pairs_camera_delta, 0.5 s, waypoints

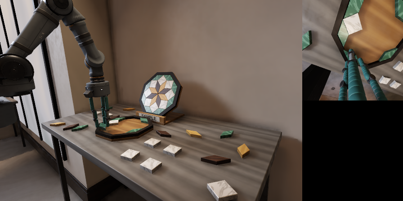R -231 109 808, 6 97 21, 86 -16 49, 41. Base. Camera 317, -6 -98 -21

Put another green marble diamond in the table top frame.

position x=+1 y=+4 z=+0 rotation rx=-0.2 ry=-0.4 rz=-0.2 grip=-3
